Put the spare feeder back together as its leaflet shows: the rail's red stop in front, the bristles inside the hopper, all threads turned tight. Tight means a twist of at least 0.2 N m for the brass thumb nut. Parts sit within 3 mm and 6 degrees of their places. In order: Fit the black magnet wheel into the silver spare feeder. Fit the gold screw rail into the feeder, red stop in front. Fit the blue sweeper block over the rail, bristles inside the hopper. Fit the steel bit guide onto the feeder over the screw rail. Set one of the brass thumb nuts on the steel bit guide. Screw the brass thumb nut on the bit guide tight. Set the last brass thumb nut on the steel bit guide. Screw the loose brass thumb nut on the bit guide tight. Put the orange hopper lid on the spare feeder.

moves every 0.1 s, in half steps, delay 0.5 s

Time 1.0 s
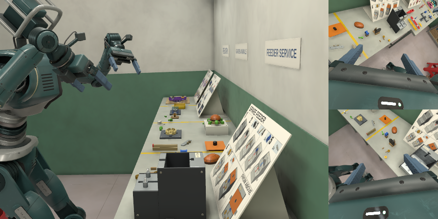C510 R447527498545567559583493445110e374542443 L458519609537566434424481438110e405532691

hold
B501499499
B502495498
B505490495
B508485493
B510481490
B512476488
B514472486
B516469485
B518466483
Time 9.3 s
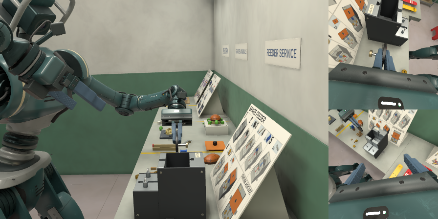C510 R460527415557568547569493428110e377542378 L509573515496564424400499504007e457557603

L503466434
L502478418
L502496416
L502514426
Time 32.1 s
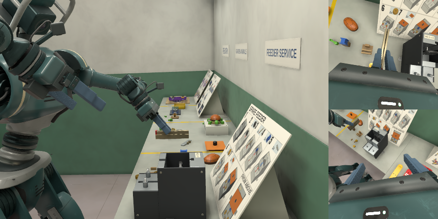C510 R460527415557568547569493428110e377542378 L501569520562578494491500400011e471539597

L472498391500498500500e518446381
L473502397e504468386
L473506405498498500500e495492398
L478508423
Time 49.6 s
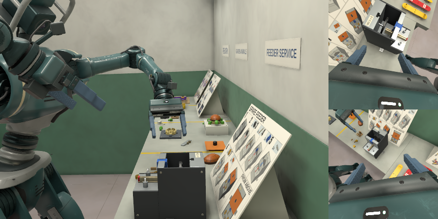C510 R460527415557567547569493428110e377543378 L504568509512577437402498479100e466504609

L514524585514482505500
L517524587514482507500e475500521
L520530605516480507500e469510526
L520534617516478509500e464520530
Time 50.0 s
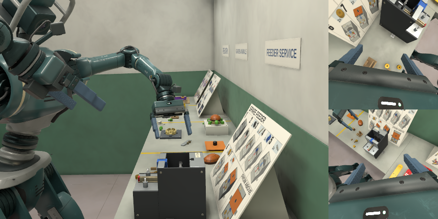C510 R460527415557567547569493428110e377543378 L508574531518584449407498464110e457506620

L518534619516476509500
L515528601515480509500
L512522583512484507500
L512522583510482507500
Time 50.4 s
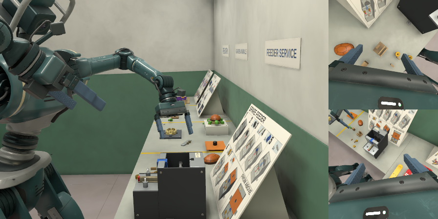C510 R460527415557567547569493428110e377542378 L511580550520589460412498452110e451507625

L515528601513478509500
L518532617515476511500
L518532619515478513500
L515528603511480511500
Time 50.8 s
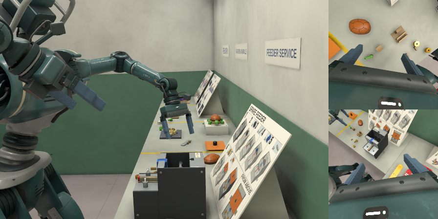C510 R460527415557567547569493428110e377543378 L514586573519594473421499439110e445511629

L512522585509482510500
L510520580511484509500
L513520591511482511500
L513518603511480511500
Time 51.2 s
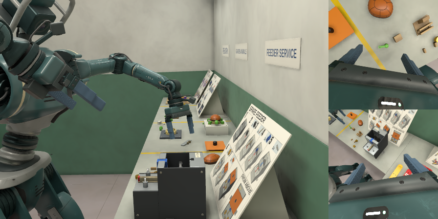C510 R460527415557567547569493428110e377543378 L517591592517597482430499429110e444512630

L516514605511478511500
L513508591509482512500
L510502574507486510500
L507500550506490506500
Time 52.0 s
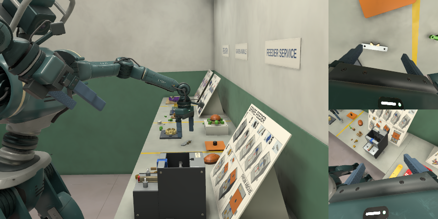C510 R460527415557567547569493428110e377543378 L523600634502600498452499412110e453518623

hold
L500520498
L500540498500498500500
L498550496
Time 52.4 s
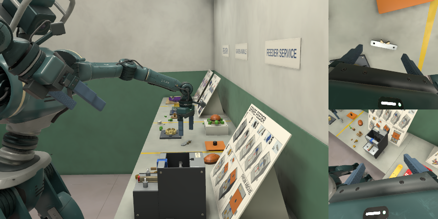C510 R460527415557567547569493428110e377543378 L523600638500600500455500411110e455519622

L500548496500498500500
L498542498
L500534498
L498520500
L500506500
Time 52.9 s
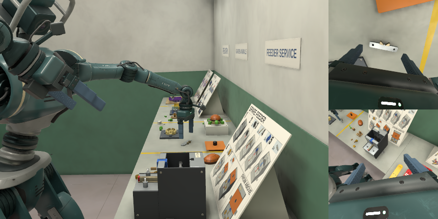C510 R460527415557568547569493428110e377543378 L523606638500600500456500410110e456522621

hold
hold
hold
L500500500500500500460
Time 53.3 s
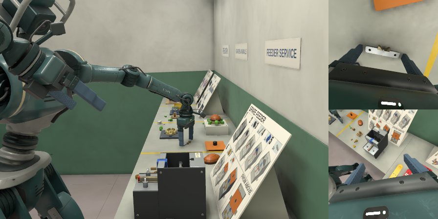C510 R460527415557568547569493428110e377543378 L523613638499600500457500410110e458526619

L500500500500500500460
L500500500500500500460
L500500500500500500460
L500500500500500500490
L500500500500500500490
L500500500500500500490
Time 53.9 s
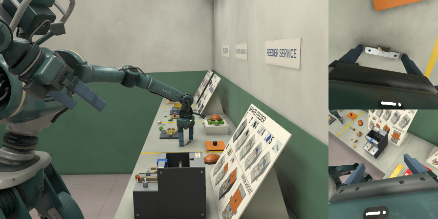C510 R460527415557568547569493428110e377543378 L523613638500600500457500410108e458526619

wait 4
L500474500
L496448494500504500500
L480438467500518500500
L461446436500532500500e448446547
L445454411500544500500e438454543
L439458397500552500500e442470537
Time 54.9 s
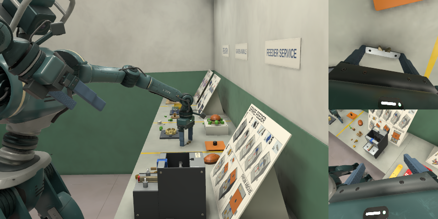C510 R460527415557567547569493428110e377543378 L523613638500600500457500410095e458526619

L436460393498556502500e451482529
L437462397498554502500
L445468413498546502500
L456476428500536502500
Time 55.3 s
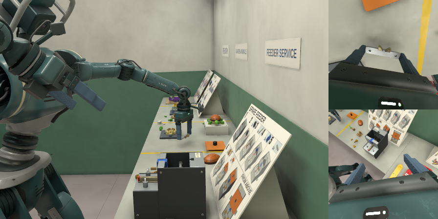C510 R460527415557568547569493428110e377542378 L518601629500600501443501418095e448515628

L464478432500534502500
L462478420498538500500
L459476404498546500500
L458478392500550502500e529482484
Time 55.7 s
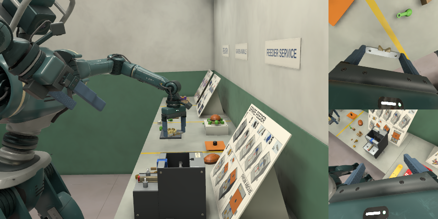C510 R460527415557568547569493428110e377543378 L505593607501600500416501445095e439513633

L467482398500546502500e543482476
L476488415500536500500e541480474
L480492423498534500500
L480492417498536500500
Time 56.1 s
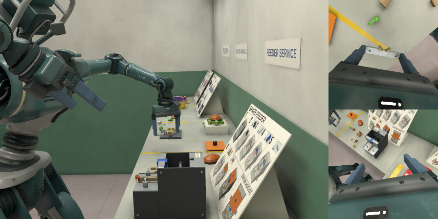C510 R460527415557568547569493428110e377543378 L497588592501600500405501469095e439512633

L477488397498544502500
L472488381500550502500
L474488385500550500500
L477490403498542500500e558484429
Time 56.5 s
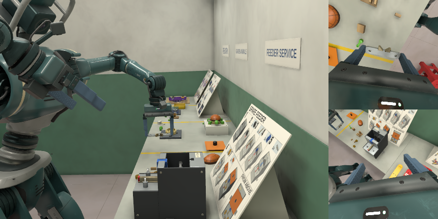C510 R460527415557568547569493428110e377542378 L491585574500600501400500496095e445509629

L482492419498536500500e547484435
L482492421498534500500e543488436
L479490407498540500500e546494419
L476488391500546500500e549492401
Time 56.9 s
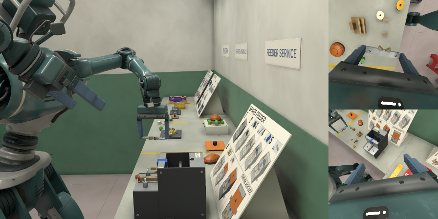C510 R460527415557568547569493428110e377543378 L485583550500600501405500532095e462505614

L474488383500550500500e546494387
L474490393500546502500e535498398
L479490409498540500500e521496413
L484492425498532500500
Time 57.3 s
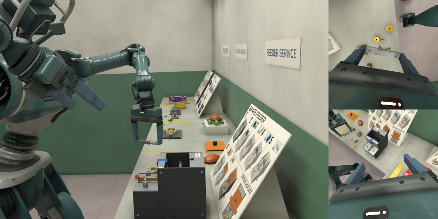C510 R460527415557568547569493428110e377543378 L481581533500600500417500556095e471502600

L492492414498538500500
L499492398500546500500
L511494399500546500500
L525496411500542500500
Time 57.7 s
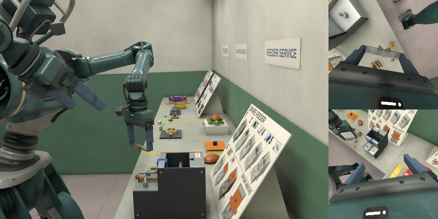C510 R460527415557568547569493428110e377542378 L476579512500600500437500578095e478501583

L538502430500538500500
L545506438500536500500
L538518452498534500500
L526530467498530500500
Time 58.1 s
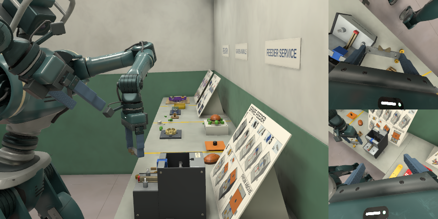C510 R460527415557568547569493428110e377543378 L474577494500600500462500592095e481502566

L515526483500520498500
hold
hold
hold
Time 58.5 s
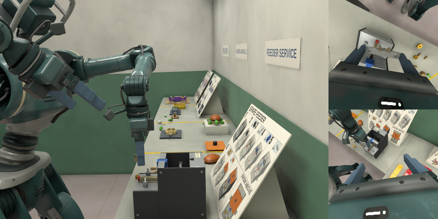C510 R460527415557568547569493428110e377543378 L482578476499600500493500600095e480508548

L498502502
L496506502498498502500
L496514502
L498518500
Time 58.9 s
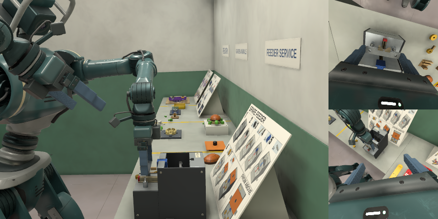C510 R460527415557568547569493428110e377543378 L485582473500600500505500600095e480510546

L498518500
L500516500
L500510500
hold
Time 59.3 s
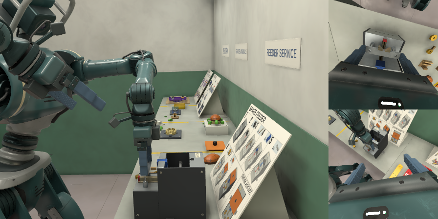C510 R460527415557567547569493428110e377543378 L485583473499600499504501600095e480511546

hold
L500506500
L500512500
L500514500
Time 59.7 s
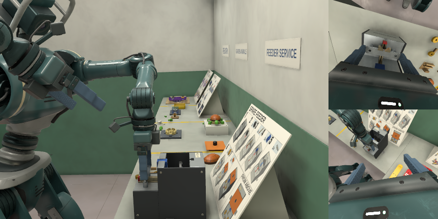C510 R460527415557567547569493428110e377543378 L484586473499600499504501600095e480512546

L500510500
hold
hold
L500504500500500500513
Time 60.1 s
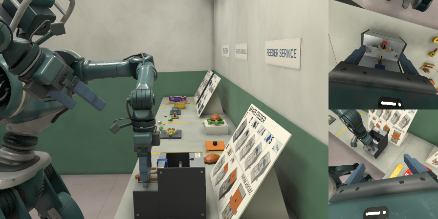C510 R460527415557567547569493428110e377543378 L484587473499600499504501600095e480513546

hold
hold
hold
L500496500
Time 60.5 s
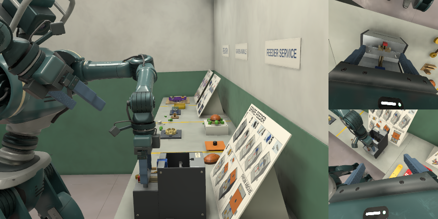C510 R460527415557567547569493428110e377543378 L484588473499600498504502600095e480514546

L500478502
L494456506500494500500
L475452529500472500500
L457458554500448500500e505454552
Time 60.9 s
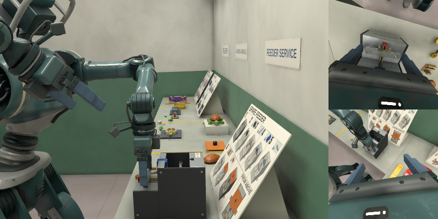C510 R460527415557567547569493428110e377543378 L484589473499600499504502600108e480514546

L444470579500428500500e504454568
L442482587500420500460e500458572
L453498593500418502460
L469510592502420502460
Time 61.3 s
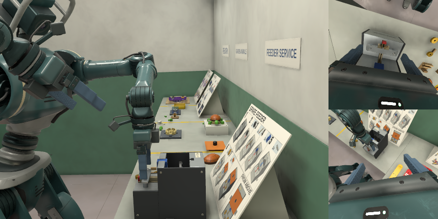C510 R460527415557567547569493428110e377543378 L483583474499600498500502600108e480512547

L486520581502432502460
L498526568500444502460
L508534572500440500466
L514542583502430500500
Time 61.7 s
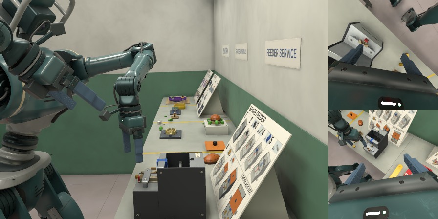C510 R460527415557567547569493428110e377543378 L472578490500600499452501588103e481503560

L516540577500434502500
L520534567500442502500e485512557
L529532561500438500500
L543534562502430500500
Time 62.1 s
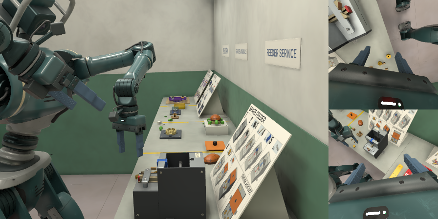C510 R460527415557567547569493428110e377543378 L470582506499600499417500556067e480501574

L555534559500426500500
L563530549500428500500
L558524537500436500500
L545516526500452500500
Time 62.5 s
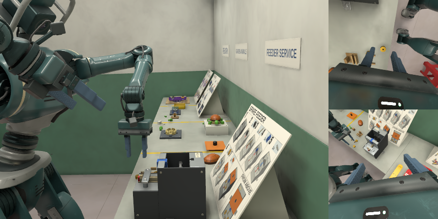C510 R460527415557567547569493428110e377542378 L475591523499600499400499507046e476505591

L527508513500474500500
L510504503
Le502492496
hold
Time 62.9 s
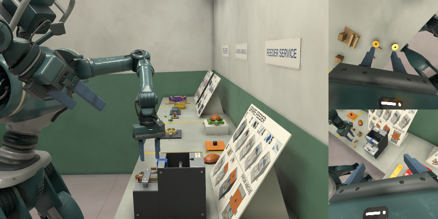C510 R460527415557567547569493428110e377543378 L485597533499600499408498462046e473509599

hold
L498518498
L498536496
L498548496
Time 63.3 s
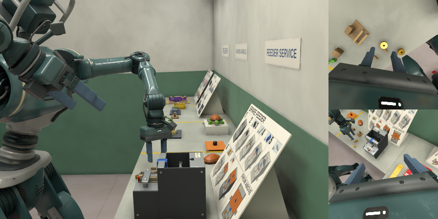C510 R460527415557567547569493428110e377542378 L490598535498600499415498447046e472511601

L498546496
L498540498
L498532498
L500520500
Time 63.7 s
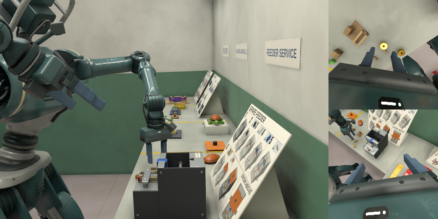C510 R460527415557567547569493428110e377543378 L490602535498600499415498447046e473512599

hold
hold
hold
L500498500500500500460
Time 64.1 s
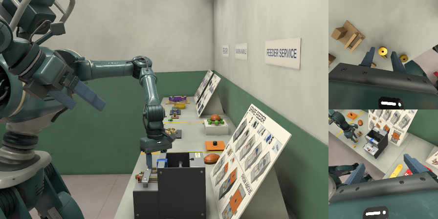C510 R460527415557568547569493428110e377543378 L489610534498600499415498447046e474516597

L500498500500500500460
L500500500500500500460
L500500500500500500464
hold
hold
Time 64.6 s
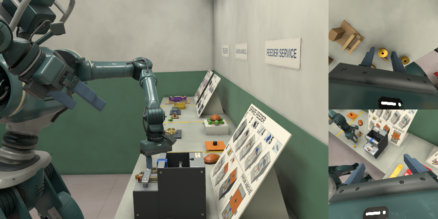C510 R460527415557568547569493428110e377543378 L489611534499600499415498447046e474518597

hold
hold
L500474498
L500452496500496500500
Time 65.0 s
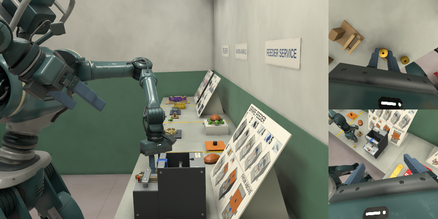C510 R460527415557567547569493428110e377543378 L489611534499600499415498447023e474517597

L497450480500482498500
L492462464502466500500e511478475
L481464449502448500500e516480461
L473458441500438500500e516480457
L467458446500438498500
L471458451500442498500
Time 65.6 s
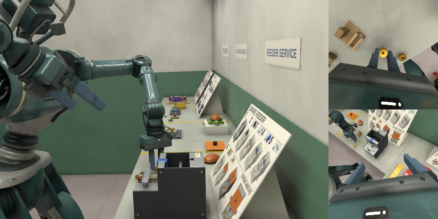C510 R460527415557567547569493428110e377543378 L489605534499600499416498445023e474515598

L465454448500436500500
L461446440500424500500
L461446440500426500500e509470447
L465450444498430500500e505466450
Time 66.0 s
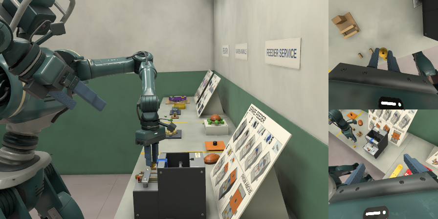C510 R460527415557567547569493428110e377542378 L484596522499600499447499416023e477510589

L471456447498434500500
L479462449500436500500
L499466442500430500500
L515472433500422500500
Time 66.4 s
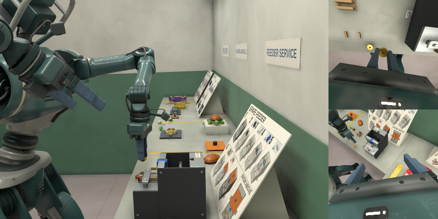C510 R460527415557568547569493428110e377543378 L477586510500600500492500400023e479505580

L527484441500430500500
L535494448498438500500
L544506452498438500500
L548514451498434500500
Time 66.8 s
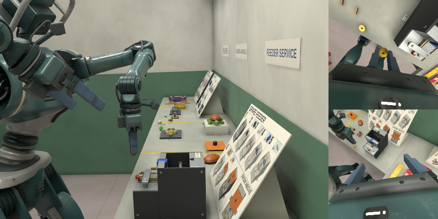C510 R460527415557568547569493428110e377543378 L473577499499600500539500408023e480500570

L536522462500440500500
L521526479500456498500
L508520492500476498500
hold
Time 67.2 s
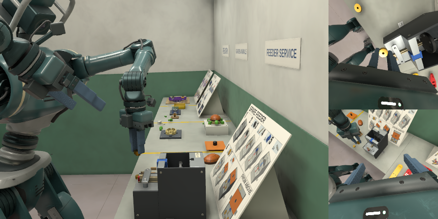C510 R460527415557568547569493428110e377543378 L478575489499600499573500432023e480500562

hold
L500498502500500500500
Le498490500
L500502504
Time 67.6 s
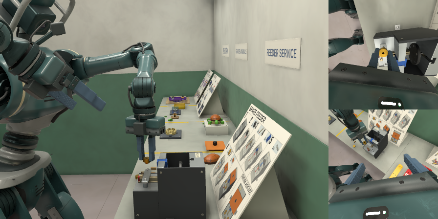C510 R460527415557568547569493428110e377543378 L485580482499600499594501465023e480503553

L500506504
L500512502
L500514500
L498514496
L498510494
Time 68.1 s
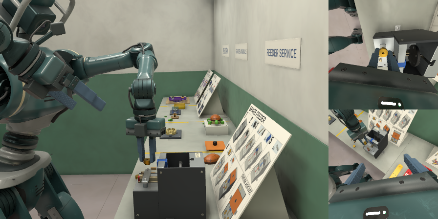C510 R460527415557568547569493428110e377543378 L485580482499600499594501466023e480503554

L500510494
L500508496
L500510498
L500508496
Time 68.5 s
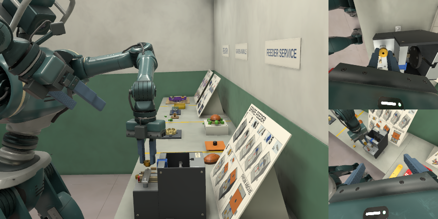C510 R460527415557567547569493428110e377543378 L485582483499600499594501466023e480503553

L500510496
hold
hold
L498506498498546500500
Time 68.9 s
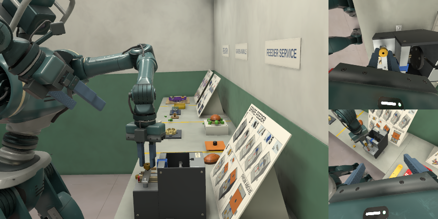C510 R460527415557568547569493428110e377543378 L485584482499600500594501466023e480504552

L498504500500590502500
L498502502500612502500
L498502502500614502500
L498502500500616502500
L498502500500616502500
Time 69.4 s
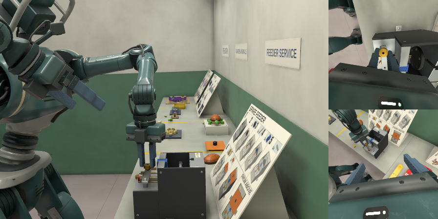C510 R460527415557567547569493428110e377543378 L485584482499600500593501464023e480505552

L498502500500614502500
L498502500500614502500
L498502500500616502500
L500502500500614502500
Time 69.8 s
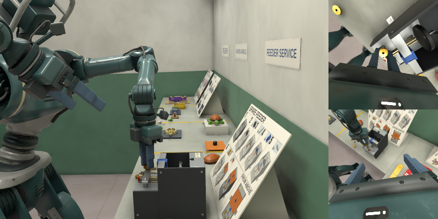C510 R460527415557567547569493428110e377543378 L485584482499600499541500409023e481507553

L500502500500612500500
L498502500500612500500
L498502500500614502500
L498502500500614502500
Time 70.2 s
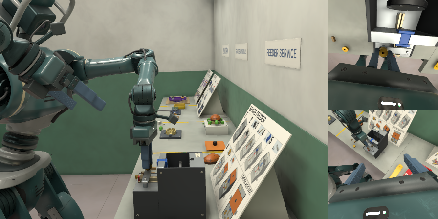C510 R460527415557568547569493428110e377543378 L485584482499600499462499408023e481510554

L498502500500614502500
L498502500500614502500
L498502500500614502500
L498502500500614502500
